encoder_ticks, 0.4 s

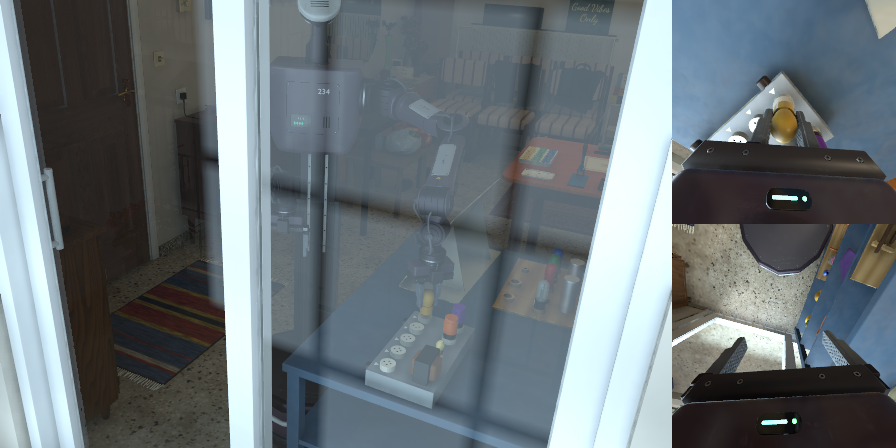R joints -2 2 -32 113 2 -110 30, 373 -43 126, 0 0 -100, 0 100 0, 110. L joints 82 43 -106 59 -68 6 130, 565 370 102, -1 0 -100, -36 93 0, 32. Torso joints 830. Base. Camera 2043 239 961, -91 -7 -40, -9 99 3
2026,2073,1683,3336,2073,793,2390,110,2979,2537,841,2724,1270,2111,3522,32,830,0,0,2048

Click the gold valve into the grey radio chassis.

2029,2071,1683,3332,2073,793,2390,110,2952,2522,840,2695,1295,2111,3514,1,830,0,0,2048
